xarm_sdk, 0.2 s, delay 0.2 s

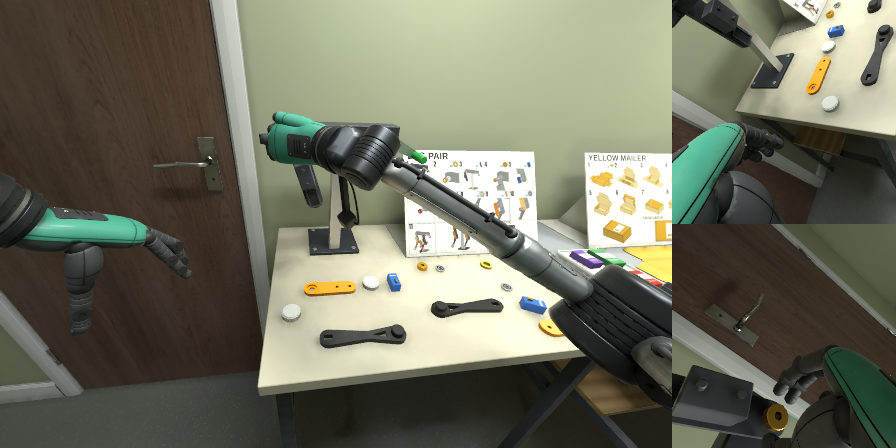R 709 -13 315, 100 -4 -1, 4 100 0, 36, tips 14 21 124, 24 72 125, 6 72 126, -9 39 64, -22 40 56. L 487 196 158, 0 0 -100, -75 67 0, 96, tips 15 12 123, 21 -106 124, 4 -106 125, -13 -107 122, -28 -104 102. Base. Camera 212 -15 406, 86 -16 -48, -16 -99 4
right.set_servo_cartesian([709.0, -13.1, 314.9, -177.4, 89.6, -179.7])
right.set_gripper_position(319)
right.move_thumb(14.2, 21.1, 124.2)
right.move_index(23.6, 72.3, 125.2)
right.move_middle(6.3, 71.9, 125.5)
right.move_ring(-9.4, 39.4, 63.9)
right.move_little(-21.9, 39.8, 56.5)
left.set_servo_cartesian([487.0, 196.3, 158.3, 180.0, 0.0, -131.7])
left.set_gripper_position(850)
left.move_thumb(15.1, 12.0, 123.1)
left.move_index(21.1, -105.7, 124.2)
left.move_middle(4.0, -106.2, 125.3)
left.move_ring(-12.5, -106.9, 121.5)
left.move_little(-28.1, -104.4, 102.2)
base.move(0.0, 0.0, 0.0)

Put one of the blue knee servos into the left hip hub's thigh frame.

right.set_servo_cartesian([698.4, -13.4, 314.7, -176.4, 89.6, -178.7])
right.move_thumb(15.1, 21.0, 124.2)
right.move_index(23.4, 72.6, 125.2)
right.move_middle(6.3, 71.3, 125.5)
right.move_ring(-9.9, 40.3, 65.8)
right.move_little(-21.6, 39.7, 59.0)
left.set_servo_cartesian([487.0, 196.2, 158.5, 180.0, 0.0, -131.7])
base.move(0.0, 0.2, 0.0)
